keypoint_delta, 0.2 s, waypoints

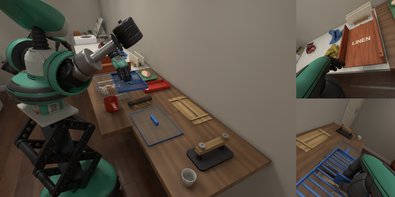R -118 404 884, 24 97 2, 51 -11 -85, 1, tips 16 37 124, 20 53 126, 5 51 125, -12 48 121, -27 49 110. L -649 358 1244, 0 100 0, -58 0 -81, 96, tips 15 12 123, 21 -106 124, 4 -106 125, -13 -107 122, -28 -104 102. Base. Camera 560, 0 53 85, 100 0 0

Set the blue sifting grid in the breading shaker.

R443500527500500497495501504t501519492i500486494m499496499r501497499l499501500 L500500500499501500499501500 B500500500
